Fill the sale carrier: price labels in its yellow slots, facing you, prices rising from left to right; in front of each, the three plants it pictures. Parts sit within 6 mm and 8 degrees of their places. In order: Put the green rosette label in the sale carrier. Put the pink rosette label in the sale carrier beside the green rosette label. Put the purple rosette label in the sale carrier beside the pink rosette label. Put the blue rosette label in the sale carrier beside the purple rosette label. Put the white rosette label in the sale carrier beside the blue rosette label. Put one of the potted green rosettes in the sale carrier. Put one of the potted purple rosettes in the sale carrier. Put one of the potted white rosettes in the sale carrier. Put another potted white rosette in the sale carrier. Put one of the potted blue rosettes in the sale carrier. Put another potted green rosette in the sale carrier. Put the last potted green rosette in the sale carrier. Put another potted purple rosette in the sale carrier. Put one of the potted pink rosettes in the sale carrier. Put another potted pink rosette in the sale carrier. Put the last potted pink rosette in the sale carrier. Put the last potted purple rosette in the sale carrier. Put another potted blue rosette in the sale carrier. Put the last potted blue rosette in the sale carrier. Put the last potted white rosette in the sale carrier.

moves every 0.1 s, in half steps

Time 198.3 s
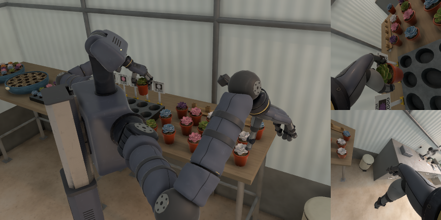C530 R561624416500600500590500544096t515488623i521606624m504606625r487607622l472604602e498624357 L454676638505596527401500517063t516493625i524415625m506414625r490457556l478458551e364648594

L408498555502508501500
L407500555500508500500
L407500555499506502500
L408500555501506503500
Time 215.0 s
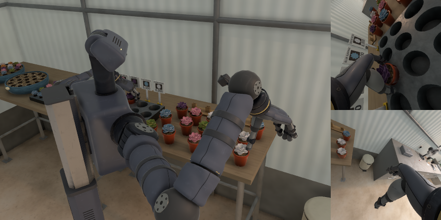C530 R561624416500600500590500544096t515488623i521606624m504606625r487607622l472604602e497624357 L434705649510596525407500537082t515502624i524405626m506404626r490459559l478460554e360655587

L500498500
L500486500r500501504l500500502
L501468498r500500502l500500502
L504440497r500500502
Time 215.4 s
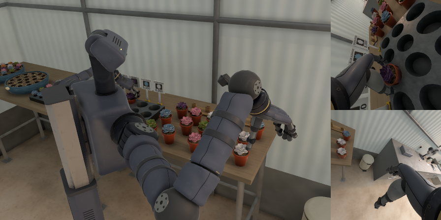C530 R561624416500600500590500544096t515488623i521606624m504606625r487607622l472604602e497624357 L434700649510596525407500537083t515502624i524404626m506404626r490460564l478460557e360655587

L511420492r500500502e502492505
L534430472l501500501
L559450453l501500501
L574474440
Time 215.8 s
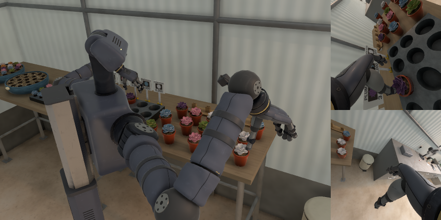C530 R561624416500600500590500544096t515488623i521606624m504606625r487607622l472604602e498624357 L444686641510596526407500537083t515502624i524404626m506404626r490460566l479461559e361652589

L581492435l500500501e511492514
L582500433e515492519
L583500434e521484526
L583500434e525480530
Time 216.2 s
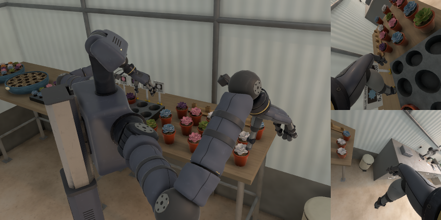C530 R561624416500600500590500544096t515488623i521606624m504606625r487607622l472604602e498624357 L462686626510596525407499537083t515502624i524404626m506404626r490460566l478461559e364649593

L582502433
L582500433
L582500433
L582500433
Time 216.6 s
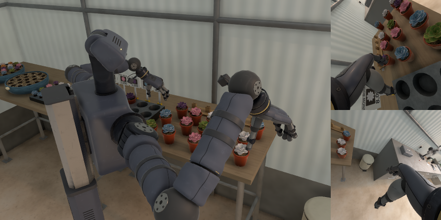C530 R561624416500600500590500544096t515488623i521606624m504606625r487607622l472604602e497623357 L480686611509596525407499537083t515502624i524404626m506404626r490460566l478461559e374642603

L581500435
L581498435
L582500433
L582500433
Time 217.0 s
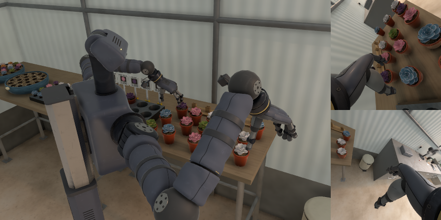C530 R561624416500600500590500544096t515488623i521606624m504606625r487607622l472604602e497623357 L499686597509596525407499537083t515502624i524404626m506404626r490460566l478461559e393633613

L582498433e605456527
L582498433501500498500e614454518
L583498434e615464510
L582500433e619470498
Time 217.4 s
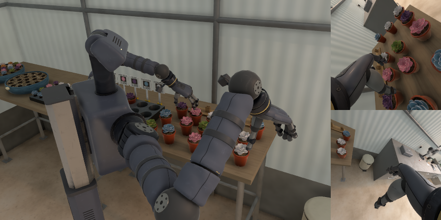C530 R561624416500600500590500544096t515488623i521606624m504606625r487607622l472604602e497623357 L517686582510596526407499537083t515502624i524404626m506404626r490460566l478461559e418623617

L581500435e614478491
L581498435e612482481
L582500433e612484472
L582500433e605490467
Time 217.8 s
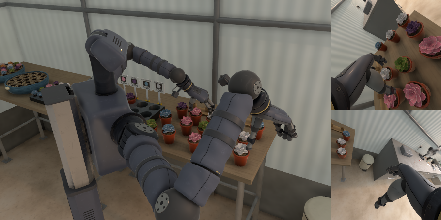C530 R561624416500600500590500544096t515488623i521606624m504606625r487607622l472604602e498624357 L535686567510596526407499537083t515502624i524404626m506404626r490460566l478461559e444619613

L582498433e600494460
L581500435e593498454
L581500435e590500448
L582500433e583502445
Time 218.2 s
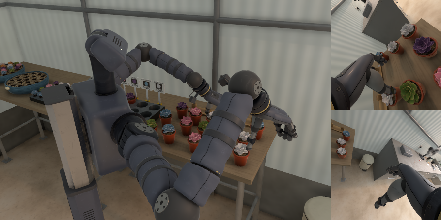C530 R561624416500600500590500544096t515488623i521606624m504606625r487607622l472604602e497624357 L554686552509596526407499537083t515502624i524404626m506404626r490460566l478461559e466618602

L582498433e579504438
L581500435e575510434
L579504434e571510428
L575514438
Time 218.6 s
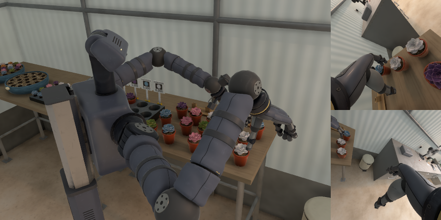C530 R561624416500600500590500544096t515488623i521606624m504606625r487607622l472604602e498624357 L572687537510596526407499537083t515502624i524404626m506404626r490460566l478461559e483620586

L566524448
L540530468
L517528488
L504516502
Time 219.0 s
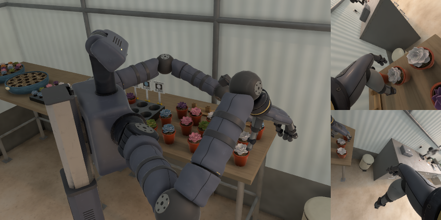C530 R561624416500600500590500544096t515488623i521606624m504606625r487607622l472604602e498624357 L580693530510596526407499537083t515502624i524404626m506404626r490460566l478461559e491625576

hold
L499500502
hold
L500502500
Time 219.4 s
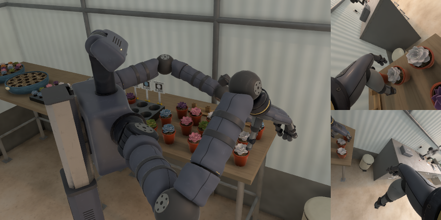C530 R561624416500600500590500544096t515488623i521606624m504606625r487607622l472604602e498624357 L580693531510596526407500537083t515502624i524404626m506404626r490460566l478461559e491626576

L500510500
L500524500
L500542500498500499500
L500554500t500495500i499503500m500504500e504524495
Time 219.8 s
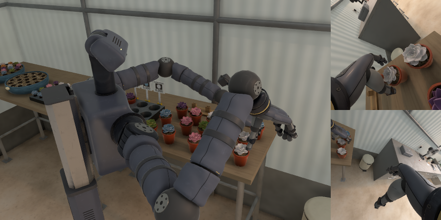C530 R561624416500600500590500544096t515488623i521606624m504606625r487607622l472604602e497624357 L580700531510596525407500537083t515502624i524404626m506404626r490460566l478461559e492629576

L499546502t500494500i499504500
L500528500i500504500m500505500
L500514500t499495500i500504500m500505500
Lt499495500i500504500m500505500
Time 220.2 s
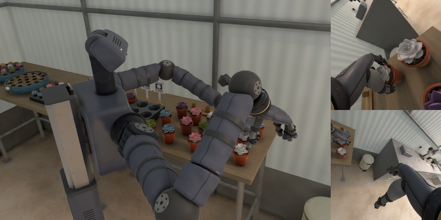C530 R561624416500600500590500544096t515488623i521606624m504606625r487607622l472604602e497624357 L580706531510596525407500537071t515496624i524410626m506410626r490460566l478461559e493632575

Lt500495500i500504500m500505500
L500500500t500495500i500504500m500505500
Lt500501500i500504500m500500499
L499502502t500501500i500504500
Lt500498500i500499500m500501500
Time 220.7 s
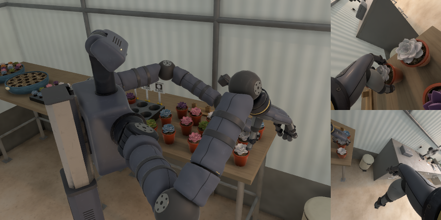C530 R561624416500600500590500544096t515488623i521606624m504606625r487607622l472604602e497624357 L580706531510596525407500537066t515495624i524415626m506412625r490460566l478461559e493633575

Lt500491500i500501500m500504500r500500499l501500499
Lt500487500i500504500m500506500r500500497l501500497
Lt500486500i499506500m500507499
L500496500m500508499r500500497
L500484500t501487499i499507500m500509499r500500497l500500498
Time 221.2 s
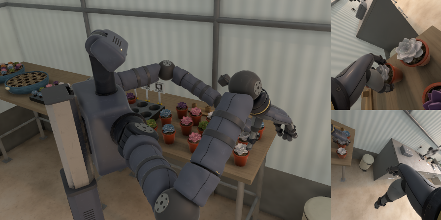C530 R561624416500600500590500544096t515488623i521606624m504606625r487607622l472604602e497624357 L580706531510596525407500537062t515491625i524415626m506413625r490460563l479460557e493633575

L500466500l500500498
L498436499r500500497l500499498
L497410501
L486400511t499487499r500499497l500499498e480438519
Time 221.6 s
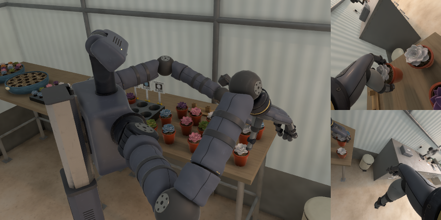C530 R561624416500600500590500544096t515488623i521606624m504606625r487607622l472604602e498624357 L580693531511596525407501537062t516491624i523415626m506414625r490460560l479460554e491626577

L471406524
L450426543
L433452559i500506500r500499498l500499498
L424476570e426476573
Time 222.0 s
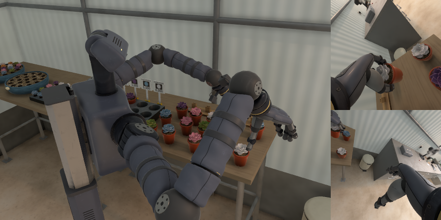C530 R561624416500600500590500544096t515488623i521606624m504606625r487607622l472604602e498624357 L569677540511596525407501537062t515491624i524415626m506414625r490459558l478459552e481616588

L420492572e421484571
L418500571r500499499e418496567
L418500571e415500561
L418500571e408502557
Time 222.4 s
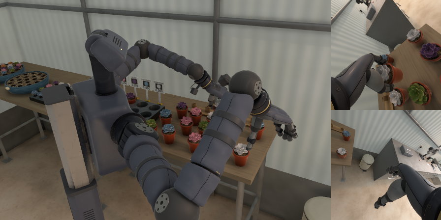C530 R561624416500600500590500544096t515488623i521606624m504606625r487607622l472604602e497624357 L552676556511596525407501537062t515491624i524415626m506414625r490458556l478458551e463614603

L417500571e404508551
L417502571502500501500e398510544
L418500571e398514535
L420500572e392518530
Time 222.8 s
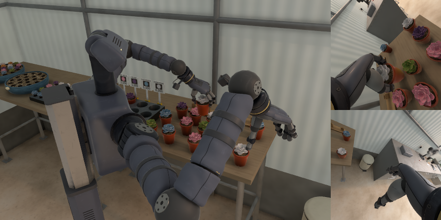C530 R561624416500600500590500544096t515488623i521606624m504606625r487607622l472604602e498624357 L533676571511596526407501537062t515491624i524415626m506414625r490458556l478458551e440616613

L420500572e389520522
L418500571
L419498570
L419498570
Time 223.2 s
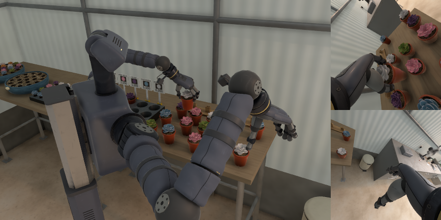C530 R561624416500600500590500544096t515488623i521606624m504606625r487607622l472604602e498624357 L515676587511596526407501537062t515491624i524416626m506414625r490458556l478458551e415623616

L419500570
L418500571
L418498571
L418498571
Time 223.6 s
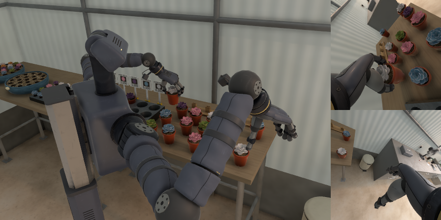C530 R561624416500600500590500544096t515488623i521606624m504606625r487607622l472604602e498624357 L497676603511596526407501537062t515491624i524416626m506414625r490458556l478458551e391633612

L421500571t501487499r499499500
L421502571
L422508569e442536463
L431528560e456534467
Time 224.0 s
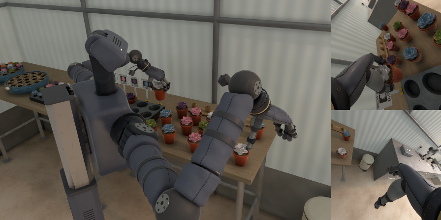C530 R561624416500600500590500544096t515488623i521606624m504606625r487607622l472604602e498624357 L479677619511596526407501537062t515491624i524415626m506414625r490457556l478458551e376641604

L446546547e468526473
L470548525e479512483
L491536509e492502494
L499518502e498500499
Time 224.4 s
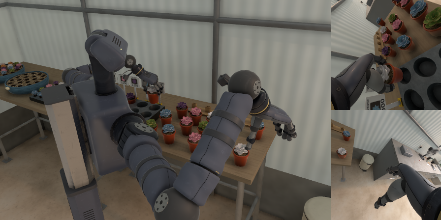C530 R561624416500600500590500544096t515488623i521606624m504606625r487607622l472604602e498624357 L471686626511596525407501537062t515491624i524416626m506414625r490457556l478458551e370645600

Le502500501
hold
hold
L499510497
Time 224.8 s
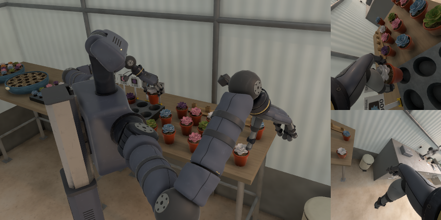C530 R561624416500600500590500544096t515488623i521606624m504606625r487607622l472604602e498624357 L471687626511596526407501537062t515491624i524416626m506414625r490457556l478458551e371645600

L499522497
L499540497
L498558499
L498560499e504500502
